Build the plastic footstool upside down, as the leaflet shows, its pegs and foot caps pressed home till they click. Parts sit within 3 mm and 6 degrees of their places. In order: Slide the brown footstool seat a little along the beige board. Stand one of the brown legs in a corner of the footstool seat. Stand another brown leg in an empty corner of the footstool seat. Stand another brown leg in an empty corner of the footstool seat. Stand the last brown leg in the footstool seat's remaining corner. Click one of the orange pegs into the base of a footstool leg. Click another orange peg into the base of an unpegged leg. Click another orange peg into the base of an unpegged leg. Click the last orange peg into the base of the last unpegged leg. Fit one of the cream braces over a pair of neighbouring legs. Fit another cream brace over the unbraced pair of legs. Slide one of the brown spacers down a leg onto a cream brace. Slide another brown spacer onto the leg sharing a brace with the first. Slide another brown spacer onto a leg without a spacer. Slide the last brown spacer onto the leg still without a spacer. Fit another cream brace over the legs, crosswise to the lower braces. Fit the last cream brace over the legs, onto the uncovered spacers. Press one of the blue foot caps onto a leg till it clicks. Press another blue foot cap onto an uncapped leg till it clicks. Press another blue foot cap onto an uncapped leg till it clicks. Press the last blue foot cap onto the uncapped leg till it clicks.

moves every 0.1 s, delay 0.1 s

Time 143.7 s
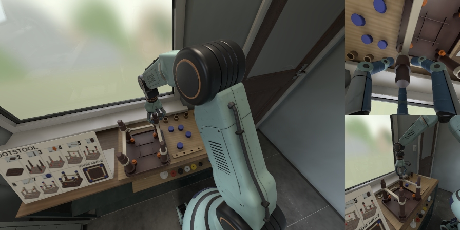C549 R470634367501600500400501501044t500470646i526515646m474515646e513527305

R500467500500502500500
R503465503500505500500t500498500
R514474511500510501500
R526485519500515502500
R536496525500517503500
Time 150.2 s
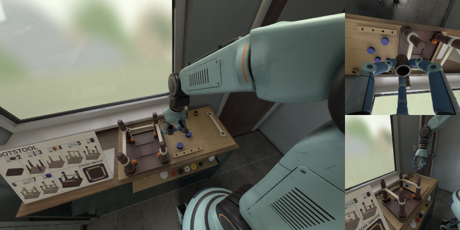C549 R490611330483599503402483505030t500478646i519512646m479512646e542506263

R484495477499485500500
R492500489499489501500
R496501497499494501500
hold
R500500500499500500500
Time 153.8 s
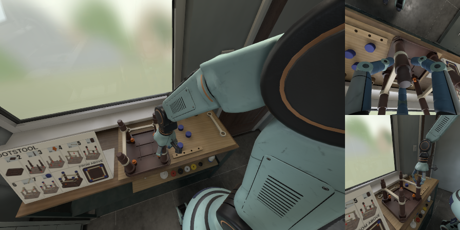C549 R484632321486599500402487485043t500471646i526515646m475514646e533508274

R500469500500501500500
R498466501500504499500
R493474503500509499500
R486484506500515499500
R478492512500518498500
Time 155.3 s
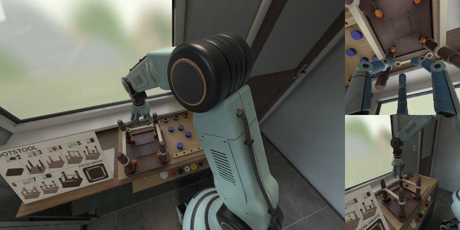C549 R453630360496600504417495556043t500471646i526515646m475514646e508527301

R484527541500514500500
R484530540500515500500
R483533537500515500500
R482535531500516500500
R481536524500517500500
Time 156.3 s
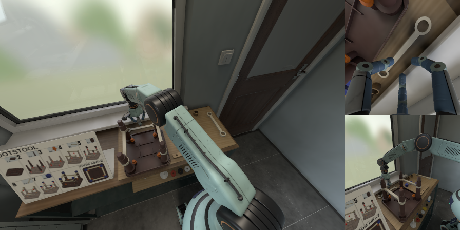C549 R435666383500600500465500594043t500471646i526515646m475514646e488570323

R496516497500509500500
R499508498
R500502499500501501500
R500500500
hold
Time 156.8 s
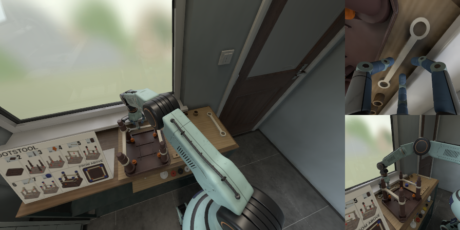C549 R434670382500600500473500596043t500471646i526515646m475514646e487573323

R500501500
R499507499500501500500
R499514498
R499517498
R500516499
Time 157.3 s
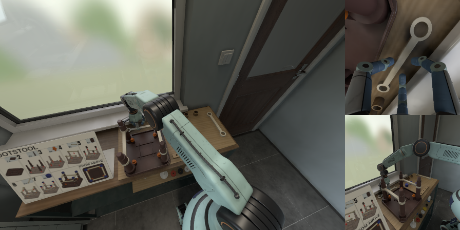C549 R433675382500600500474500597043t500471646i526515646m475514646e486576323

R500509500
R500503500
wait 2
Rt500505502
Rt500506502
Rt500506502
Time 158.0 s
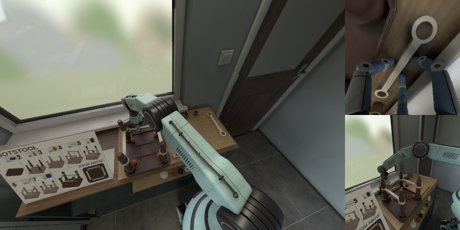C549 R433678382500600500474500597042t500473647i526515646m475514646e486577324

Rt500506501
Rt500507501
Rt500508500
Rt500508500
Rt500508500
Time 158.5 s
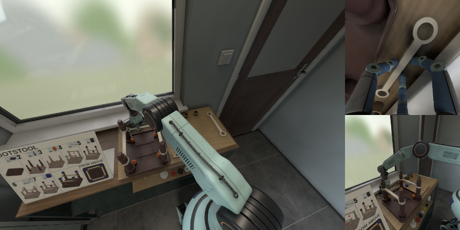C549 R433677382500600500474500597036t500482649i526515646m475514646e486577324

Rt500509499
Rt500511497
Rt500516493
Rt500519490
R500500501t500519489
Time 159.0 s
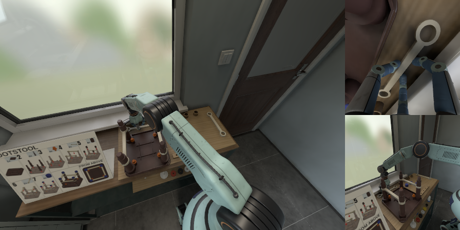C549 R433677382500600500474500597034t500488649i526518646m475518646e486577324

R500490500t500518489i500496500
R500478500t500518489
R501466500
R501457499
R500451499
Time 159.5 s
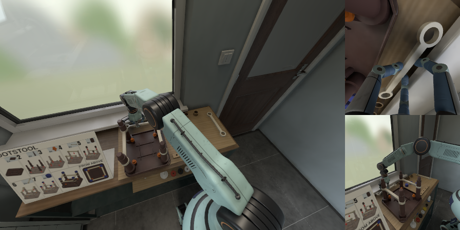C549 R433666382500600500474500597034t500494645i526523647m474523647e488568322

R500448498499499499500
R500450497
R500449496
R500449494
R501451490
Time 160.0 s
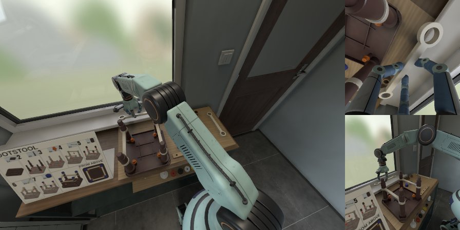C549 R434638380500600500473500596034t500494645i526523647m474523647e491555317

R504454483
R508457476499499499500
R513466470
R517477466
R516491470
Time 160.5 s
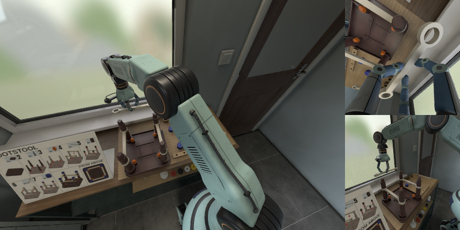C549 R438616368501600499472501596034t500494645i526523647m474523647e499536305

R512502479
R506504490
R502501498499500500500
hold
hold
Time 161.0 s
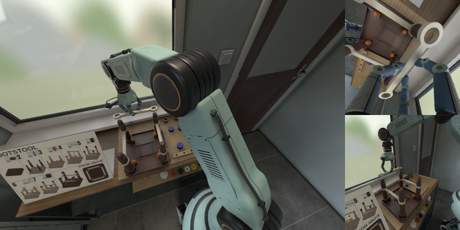C549 R442615360501600499472501596034t500494645i526523647m474523647e502531302

R500504497504500501500
R501507495508499502500
R502509494511499503500
R502511493513500504500
R501511494510500503500
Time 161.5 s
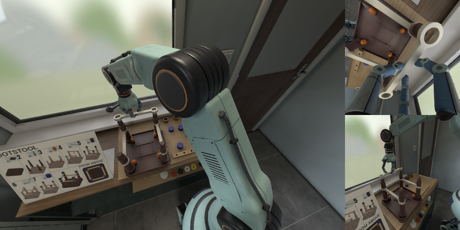C549 R443619358497599511472488595034t500494645i526523647m474523647e506525296

R500510496505499502500
R500513499502499501500
R500516500
R500517500
R500515500
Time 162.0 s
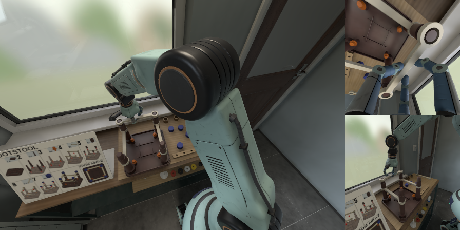C549 R443626357494598518472481594034t500494645i526523647m474523647e505525295

R500509500
hold
hold
R500501501t500500501i500496500m500496500
R499501503t500501500i499500500m501500500
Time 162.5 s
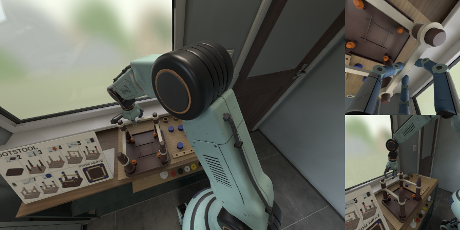C549 R443629357494598519472481594035t500494646i526523647m474523647e504526296

R498500505t500498500i502501500m498501500
R498501505t500497499i504502500m496502500
R499501504t500484499i511503500m489503500
Rt500472499i510500500m490501500
Rt500471499i505497500m495497500
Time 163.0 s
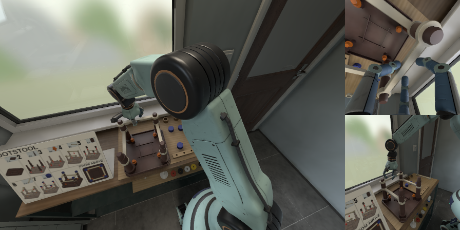C549 R442629359494598518472481594055t500478646i534525647m467525647e504527297

Rt500486500i499494500m502494500
R500498500t500502501i496494500m504494500
R500487500t500508501i491492499m509493499
R501476500500499500500t500507499i489492497m511493497
R509474500500493500500t500503500i496497500m504497500
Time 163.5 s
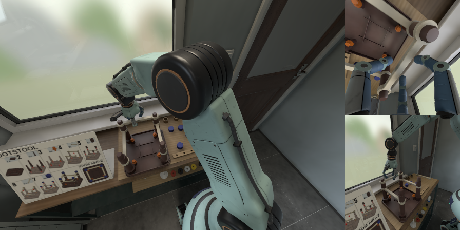C549 R442624359494598519471480594048t500469646i528516646m472517646e505525296

R520480500498486499500t500507498i492495497m508495497
R534487502497483499500t500517494i481489492m519489492
R546493503498483499500t500504499i494497498m506497498
R553498503498483499500t500494502i505503503m494503503
R554502503498484499500i512507505
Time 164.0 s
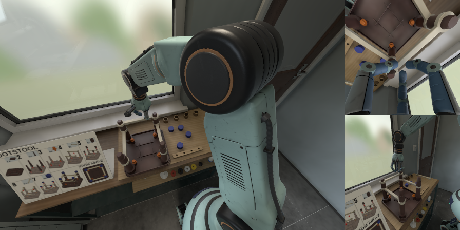C549 R462618360490599513444484581026t500477644i518510643m483510643e518518292

R554506504498485498500
R553508505498485498500t500498501
R553511506498485498500
R552513507498486498500
R552516509499485498500
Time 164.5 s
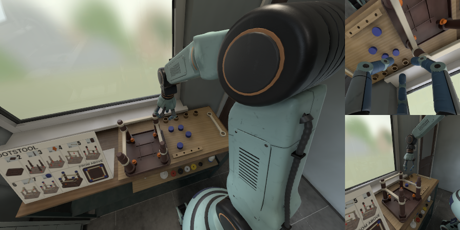C549 R492623363490599507423487563044t500470647i526515646m474515647e530515292

R551517510499485498500
R550519511499486497500
R549521511499486497500
R549522513499486498500
R548523514500486498500
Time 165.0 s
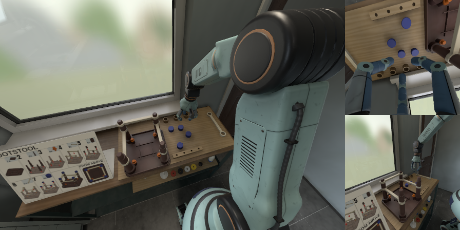C549 R520634370491600503409491540044t500470647i526515646m474515647e537518300

R548523515500486497500
R546523514500486497500
R547524515500486498500
R546524515500487498500
R547524515500487497500
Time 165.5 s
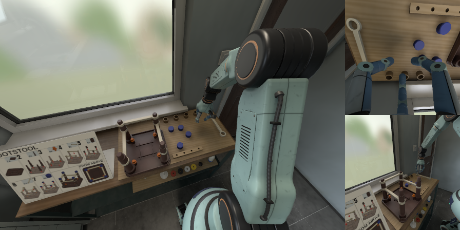C549 R546647378494600500401494514044t500470647i526515646m474515647e546526313

R546524515500486497500
R545524515501486498500
R546527515501485498500
R543529513501484497500
R537529511501484497500
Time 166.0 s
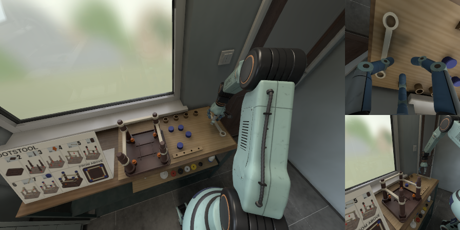C549 R571661386498600499401498486044t500470647i526515646m474515647e558539325

R523524507501487498500
R512518504501490498500
R504509501
R500503500500498499500
hold
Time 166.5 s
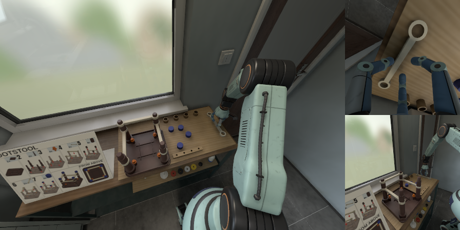C549 R579669388500600500404500471044t500470647i526515646m474515647e562545329

hold
R501508502
R501516503501501500500
R501519502
R500516500
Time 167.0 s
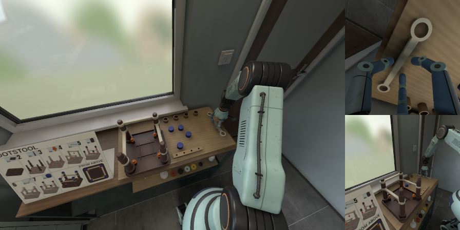C549 R579675389500600500404500471044t500470647i526515646m474515647e562549331

R500509500
hold
R500501500
hold
R500500500t500508500
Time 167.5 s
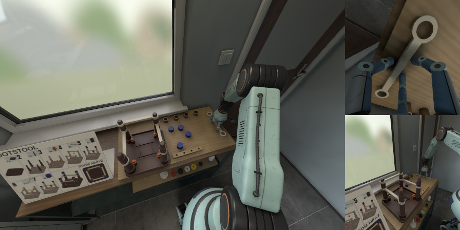C549 R579678389500600500404500472044t500470647i526515646m474515647e563550332

Rt500506502
Rt500506502
Rt500506501
Rt500507501
Rt500507500
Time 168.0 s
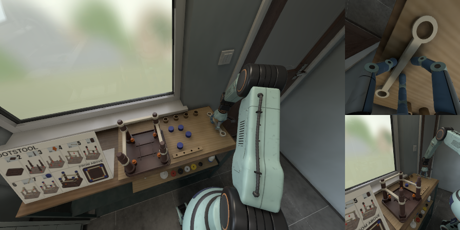C549 R579677389501600501404501472037t500480649i526515646m474515647e562550332

Rt500508500
Rt500508499
Rt500509499
Rt500512497
Rt500515494
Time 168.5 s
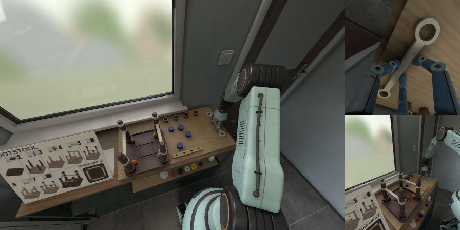C549 R579677389501600501404501472035t500486650i526517646m474517647e562550332

Rt500519490
Rt500518490
R500499500t500518490
R500489500500499501500t500517489
R498479499500497500500
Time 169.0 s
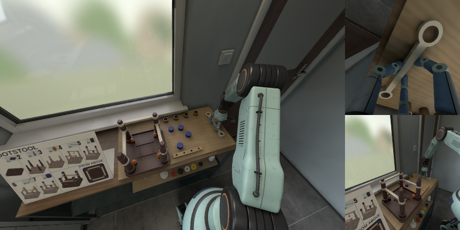C549 R579675389500600500404500471034t500493646i526522647m474522647e562549331

R491473494500491500500
R481470488500486500500
R470470481500484500500
R463472477500484500500
R459474475499484500500
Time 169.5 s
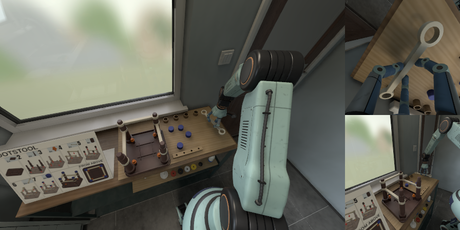C549 R567660381500600501414501449035t500495645i526523647m474523647e554534321

R459476475499485500500
R459476476499486501500
R458475476499487501500
R458475475500487500500
R459476476500487500500
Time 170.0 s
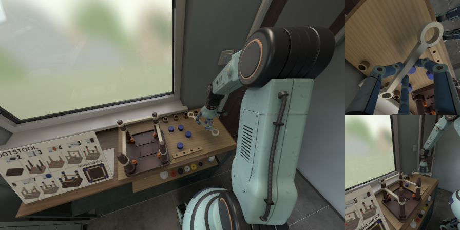C549 R544646367501600501431501428035t500495645i526524647m474524647e543521306

R458475476499486501500
R458475476499486501500
R458475476499486501500
R459475476499486501500
R458475476500486501500
